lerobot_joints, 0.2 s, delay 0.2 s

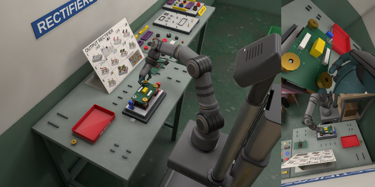R joints 34 25 6 84 34 81 -110, 468 -118 105, 1 -1 -100, 30 95 -1, 20, tips 13 16 90, 14 62 91, 5 36 62. Torso joints 420. Base. Camera -10 775 1032, 35 -61 -71, -87 -49 0
{"j1.pos": 34.1, "j2.pos": 25.2, "j3.pos": 5.7, "j4.pos": 84.0, "j5.pos": 33.9, "j6.pos": 80.6, "j7.pos": -110.1, "grip.pos": 25, "thumb_x.pos": 13.5, "thumb_y.pos": 16.4, "thumb_z.pos": 90.1, "index_x.pos": 13.7, "index_y.pos": 62.0, "index_z.pos": 91.4, "middle_x.pos": 5.5, "middle_y.pos": 36.2, "middle_z.pos": 62.1, "t1.pos": 420.3, "forward.pos": 0.0, "left.pos": 0.0, "turn_left.pos": 0.0}

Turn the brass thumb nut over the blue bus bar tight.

{"j1.pos": 27.0, "j2.pos": 42.0, "j3.pos": 12.7, "j4.pos": 57.9, "j5.pos": 8.4, "j6.pos": 109.6, "j7.pos": -148.2, "grip.pos": 25, "thumb_x.pos": 13.4, "thumb_y.pos": 16.3, "thumb_z.pos": 90.1, "index_x.pos": 13.8, "index_y.pos": 61.9, "index_z.pos": 91.4, "middle_x.pos": 5.5, "middle_y.pos": 36.8, "middle_z.pos": 61.5, "t1.pos": 420.3, "forward.pos": 0.1, "left.pos": 0.0, "turn_left.pos": 0.0}
